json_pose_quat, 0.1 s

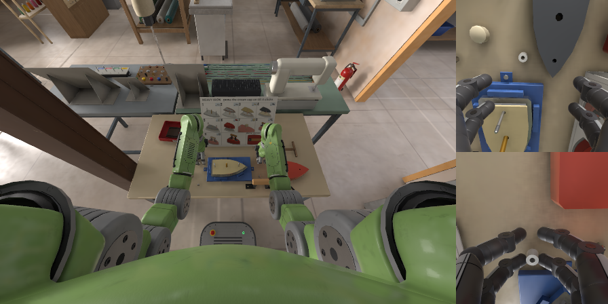R 510 -193 34, 0 0 -100, -100 -2 0, 12, tips 18 -14 146, 18 14 146, -18 14 146, -18 -14 147. L 506 144 93, 0 -1 -100, 100 2 -1, 95, tips 19 56 146, 18 -55 146, -18 -55 146, -18 56 147. Base. Head 0 60. Camera 101 0 826, 50 0 -87, 0 -100 0
{"right": {"position": [0.510, -0.193, 0.034], "rotation": [0.000, 0.715, -0.699, 0.001], "gripper": 0.012, "thumb": [0.018, -0.014, 0.146], "index": [0.018, 0.014, 0.146], "middle": [-0.018, 0.014, 0.146], "ring": [-0.018, -0.014, 0.147]}, "left": {"position": [0.506, 0.144, 0.093], "rotation": [0.002, 0.701, 0.713, -0.006], "gripper": 0.095, "thumb": [0.019, 0.056, 0.146], "index": [0.018, -0.055, 0.146], "middle": [-0.018, -0.055, 0.146], "ring": [-0.018, 0.056, 0.147]}, "base": [0.000, 0.000, 0.000], "head": [0.001, 1.049]}

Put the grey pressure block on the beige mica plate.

{"right": {"gripper": 0.011, "middle": [-0.018, 0.011, 0.146], "ring": [-0.018, -0.011, 0.146]}, "left": {"position": [0.523, 0.191, 0.068], "rotation": [0.002, 0.701, 0.713, -0.001], "gripper": 0.096, "middle": [-0.018, -0.056, 0.146], "ring": [-0.018, 0.056, 0.146]}, "head": [0.001, 1.047]}
